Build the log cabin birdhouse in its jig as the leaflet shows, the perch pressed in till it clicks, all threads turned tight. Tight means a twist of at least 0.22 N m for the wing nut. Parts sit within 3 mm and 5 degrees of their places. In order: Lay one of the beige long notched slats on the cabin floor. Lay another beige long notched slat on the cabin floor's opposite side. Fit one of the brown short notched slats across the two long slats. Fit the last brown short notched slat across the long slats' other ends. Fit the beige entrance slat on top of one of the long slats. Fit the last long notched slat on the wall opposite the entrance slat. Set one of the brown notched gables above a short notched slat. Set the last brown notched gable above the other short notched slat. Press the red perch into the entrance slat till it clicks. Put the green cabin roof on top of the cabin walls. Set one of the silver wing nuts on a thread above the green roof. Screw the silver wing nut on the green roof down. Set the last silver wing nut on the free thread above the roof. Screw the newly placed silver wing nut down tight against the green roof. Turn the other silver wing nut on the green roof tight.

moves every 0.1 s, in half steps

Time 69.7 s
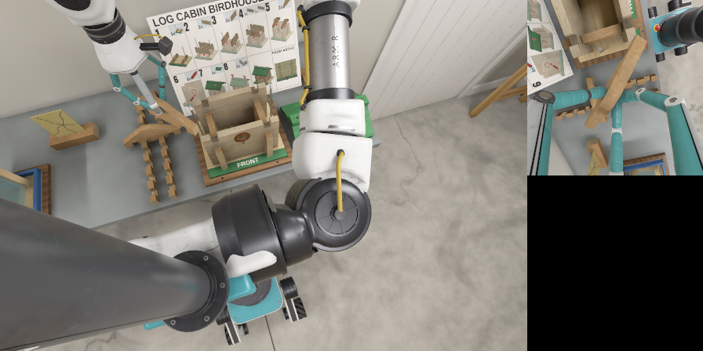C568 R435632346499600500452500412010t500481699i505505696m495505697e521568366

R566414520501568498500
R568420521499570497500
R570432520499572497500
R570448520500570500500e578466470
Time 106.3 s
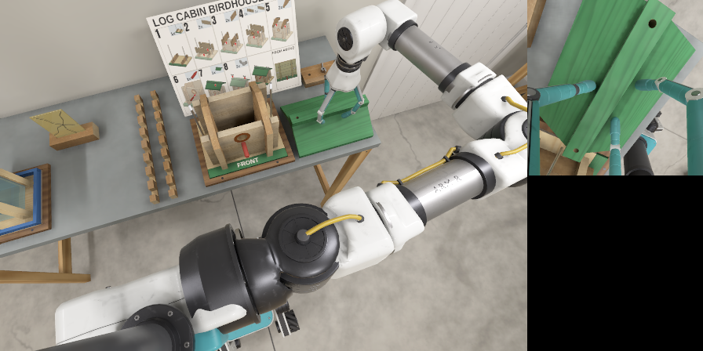C568 R546681373500600500529500404064t500462699i533519699m467519699e597602300

Rt500505500i495497500m504498500
Rt500510500i491495500m509495500
Rt500511500i490494500m510494500
Rt500511500i490494500m510494500
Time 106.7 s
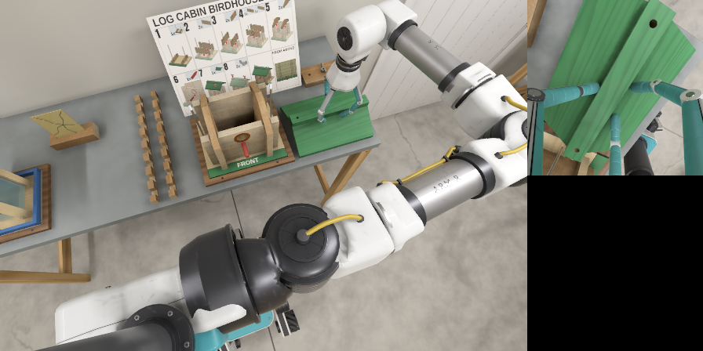C568 R546681373500600500529500404048t500470699i526515699m474515699e597602300

Rt500497500i490494500m510494500
Ri501500500m510494500
Rm510493500
Rt500509499i493495498m505496498
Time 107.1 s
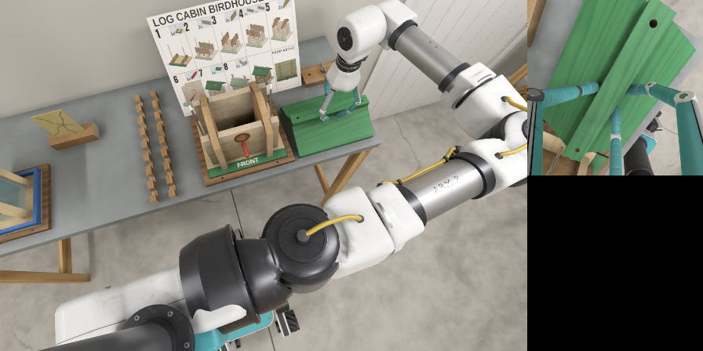C568 R546681373500600500529500404039t500467699i522513700m484510700e597602300

Rt500523495i474485491m518488491
Rt500534489i461478482m531481482
R497482496t500536487i467478482m532478481
R494454495t500539486i480477488m523476486
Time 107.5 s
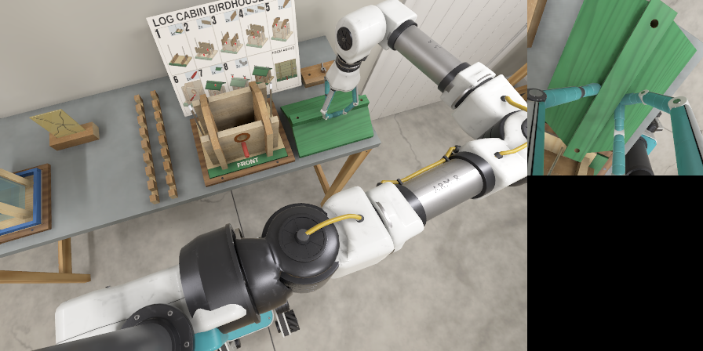C568 R546681373500600500529500404021t500471699i504510695m496510695e597602300

R485416494t500536488i482475489m521475487
R475380492i482474488m520474487
R466354492m519473487
R461340489i483474488m518473487
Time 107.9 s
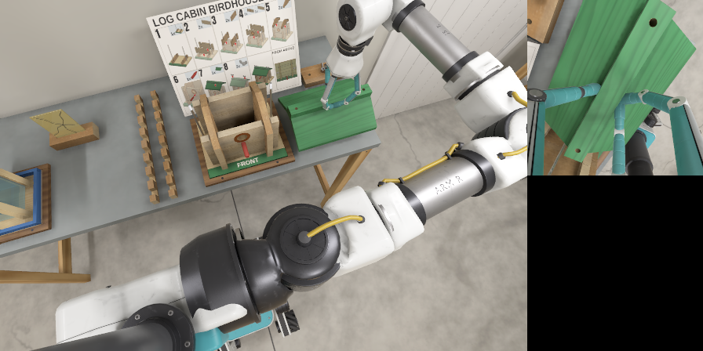C568 R543665373500600500529500404020t500471699i505509696m496510695e597601302

R461336489
R462336487t500537487i484473488m517473487
R463356488
R466386487i485473489m515472488
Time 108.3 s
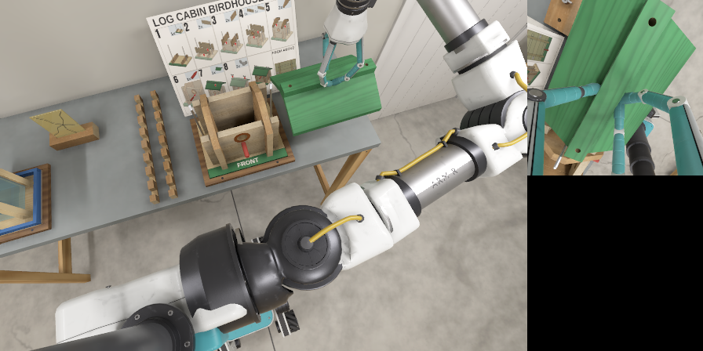C568 R537640371500600500529500404020t500471699i505509696m496509696e593598309

R470416489
R473432491i487473489m514472488
R473436491
R449446485i489472490m513472489e485444512
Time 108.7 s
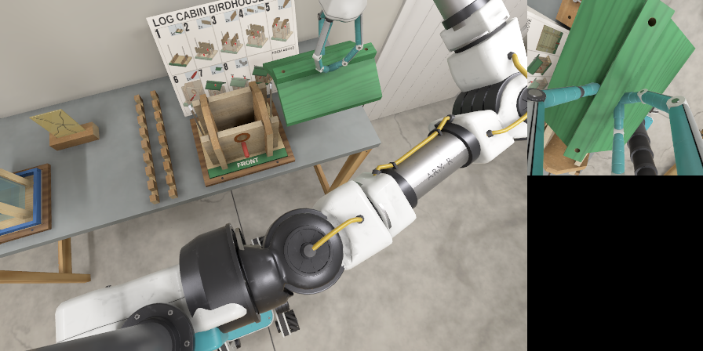C568 R533628370500600500529500404020t500470699i505508696m496508696e589594315

R415458477e476450526
R379478469i490472490m511472489e463456542
R356498464e452466554
R347510462t500539486i491472490m509471489
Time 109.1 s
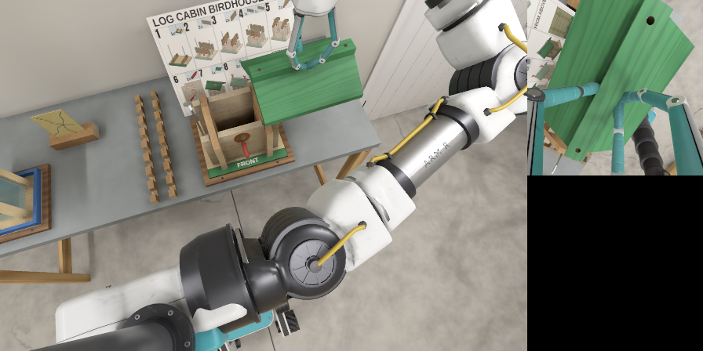C568 R516623367500600500529500404020t500469699i506507696m497508696e583586321

R343516460i492472491m508471490
R343518460
R345518461e416474567
R363518465i493472491m508473490e424476555
